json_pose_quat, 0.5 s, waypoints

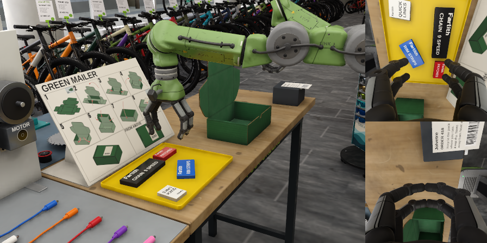R 571 -312 991, 10 0 -99, -99 1 -10, 0, tips 18 -8 130, 18 5 130, -18 7 130, -18 -5 131. L 632 353 958, 0 0 -100, 100 8 0, 73, tips 19 45 147, 18 -44 147, -18 -44 147, -18 45 147. Base. Camera 60 1182 1341, 50 -80 -34, -85 -52 -4
{"right": {"position": [0.571, -0.312, 0.991], "rotation": [0.036, -0.704, 0.708, -0.037], "gripper": 0.000, "thumb": [0.018, -0.008, 0.130], "index": [0.018, 0.005, 0.130], "middle": [-0.018, 0.007, 0.130], "ring": [-0.018, -0.005, 0.131]}, "left": {"position": [0.632, 0.353, 0.958], "rotation": [0.001, -0.679, -0.734, -0.001], "gripper": 0.073, "thumb": [0.019, 0.045, 0.147], "index": [0.018, -0.044, 0.147], "middle": [-0.018, -0.044, 0.147], "ring": [-0.018, 0.045, 0.147]}, "base": [0.000, 0.000, 0.000]}

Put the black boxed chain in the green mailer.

{"right": {"position": [0.570, -0.313, 0.992], "rotation": [0.039, -0.702, 0.710, -0.035], "thumb": [0.018, -0.007, 0.129], "index": [0.018, 0.003, 0.129], "middle": [-0.018, 0.005, 0.128], "ring": [-0.018, -0.003, 0.129]}, "left": {"position": [0.632, 0.353, 0.959], "rotation": [0.002, -0.681, -0.733, 0.001], "gripper": 0.074, "index": [0.018, -0.046, 0.147], "middle": [-0.018, -0.046, 0.147], "ring": [-0.018, 0.046, 0.147]}, "base": [0.042, 0.074, 0.000]}
